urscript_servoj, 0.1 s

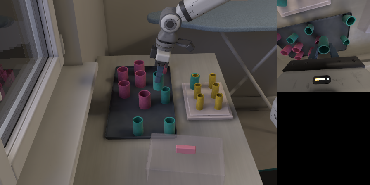R joints 13 23 97 0 49 1, 617 -132 170, 18 -4 -98, 25 97 0, 36. Torso joints 372. Camera 796 889 821, -8 -82 -57, -99 13 -4
servoj([0.2327, 0.4073, 1.6939, -0.0025, 0.8575, 0.0193])
rq_move(171)
set_torso([0.372])

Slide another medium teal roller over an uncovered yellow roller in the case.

servoj([0.2780, 0.3003, 1.8570, -0.0068, 0.8013, 0.0378])
rq_move(180)
